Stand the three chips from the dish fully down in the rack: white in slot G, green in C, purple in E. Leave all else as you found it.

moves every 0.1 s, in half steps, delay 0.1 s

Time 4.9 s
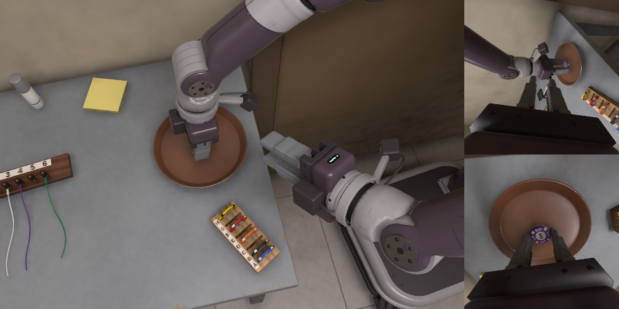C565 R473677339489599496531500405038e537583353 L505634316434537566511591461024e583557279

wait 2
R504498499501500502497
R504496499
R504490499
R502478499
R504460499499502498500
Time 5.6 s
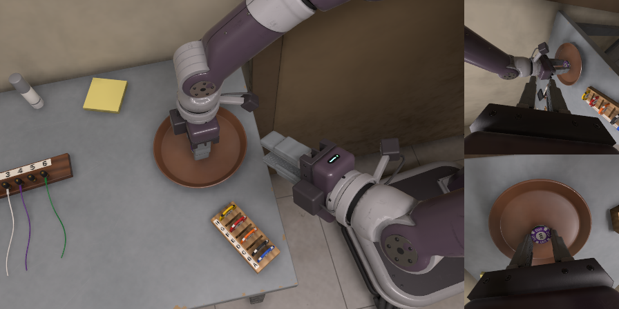C565 R473676338488599496531500405038e537580353 L505634316434537566511591461024e583557279

R510446498499508496500
R519446493495520493500
R527456487492530490500
R530462484489534489500
R530464484489536489500
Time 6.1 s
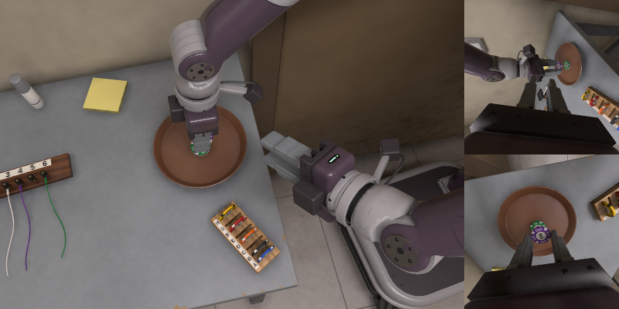C565 R476665337492600494516495401038e537567353 L505634316434537566511591461024e583557279

R530462484491538488500
R533464485491538486500
R530462484489536487500
R530464484489536487500
R530464484491536488500
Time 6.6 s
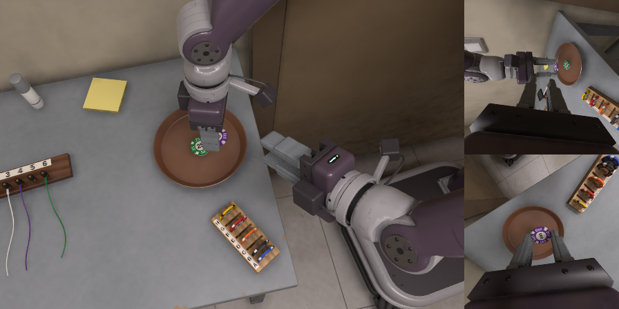C565 R484656332499599486482486403038e539556353 L505634316434537566511591461024e583557279

R530464484491536488500
R530462484489538487500
R528462485489538487500
R528464485489536489500
R528464483491536488500
